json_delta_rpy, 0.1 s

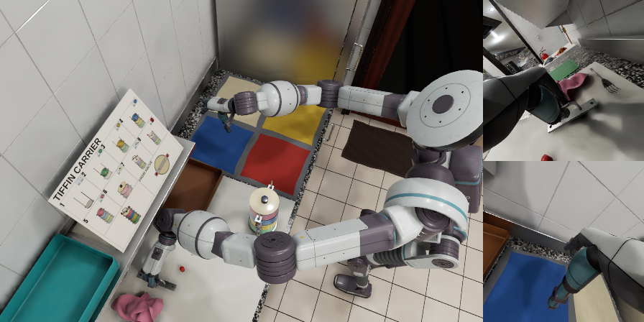R 900 -54 156, 13 -4 -99, 95 -29 13, 119, tips 21 -14 152, 30 130 154, 6 130 155. L 851 634 51, -1 31 -95, 3 -95 -31, 1, tips 22 -45 153, 30 -67 154, 6 -67 154. Base. Camera 411 849 1519, 19 -47 -86, -92 -38 0

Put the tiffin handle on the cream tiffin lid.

{"left": {"position": {"x": -0.7, "y": -0.5, "z": 2.3}, "grip": 0.00}}
